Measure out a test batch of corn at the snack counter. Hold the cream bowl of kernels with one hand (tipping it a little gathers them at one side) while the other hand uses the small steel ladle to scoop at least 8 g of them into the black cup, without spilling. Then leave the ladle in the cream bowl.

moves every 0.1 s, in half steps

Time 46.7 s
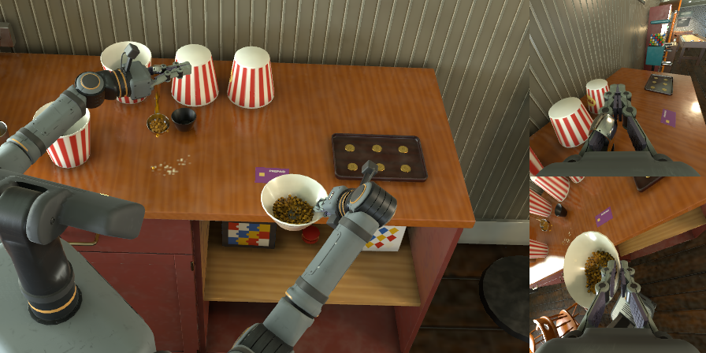C547 R544759466475577559583548472006e511752378 L464744560588507547547504412000e375743461

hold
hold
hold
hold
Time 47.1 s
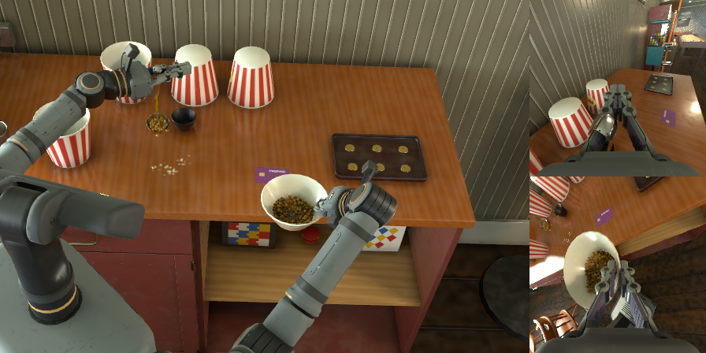C547 R544759466475577559583548472006e511752378 L464744560588507547547504412000e375743461

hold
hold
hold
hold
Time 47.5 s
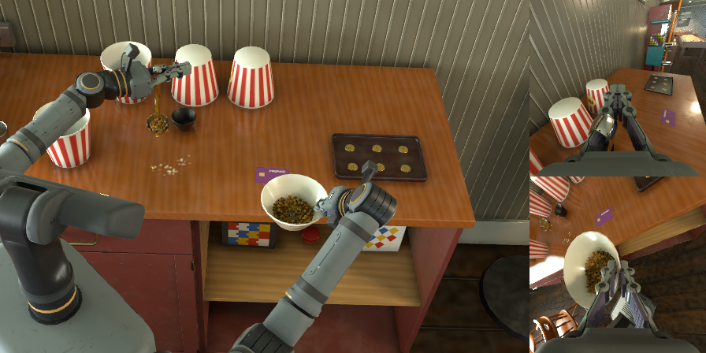C547 R544759466475577559583548472006e511752378 L464744560588507547547504412000e375743461

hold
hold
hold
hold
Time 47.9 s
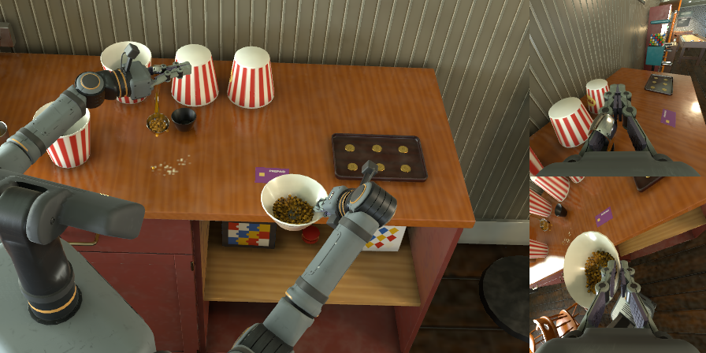C547 R544759466475577559583548472006e511752378 L464744560588507547547504412000e375743461

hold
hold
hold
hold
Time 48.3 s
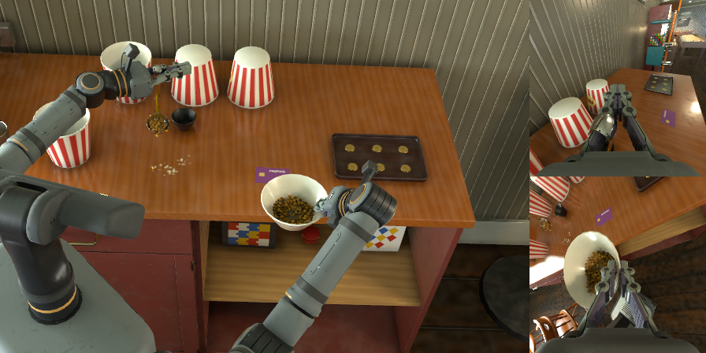C547 R544759466475577559583548472006e511752378 L464744560588507547547504412000e375743461

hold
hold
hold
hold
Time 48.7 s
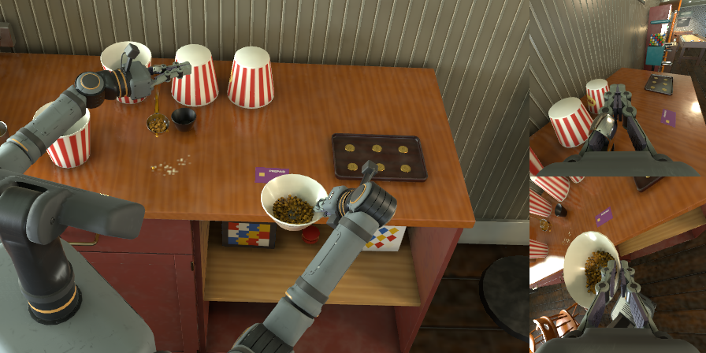C547 R544759466475577559583548472006e511752378 L464744560588507547547504412000e375743461

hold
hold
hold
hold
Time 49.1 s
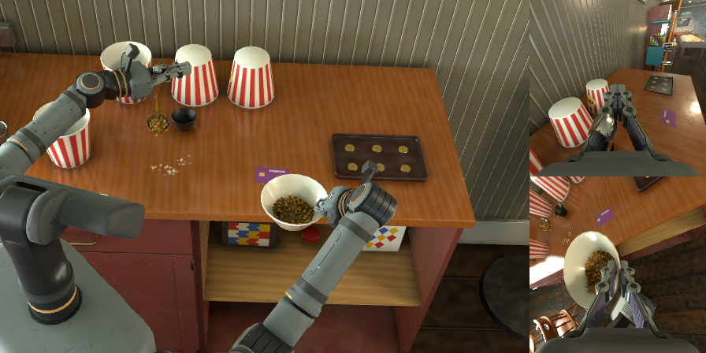C547 R544759466475577559583548472006e511752378 L464744560588507547547504412000e375743461

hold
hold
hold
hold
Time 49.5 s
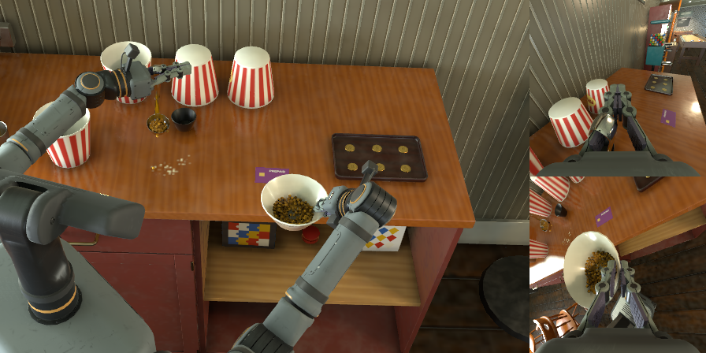C547 R544759466475577559583548472006e511752378 L464744560588507547547504412000e375743461

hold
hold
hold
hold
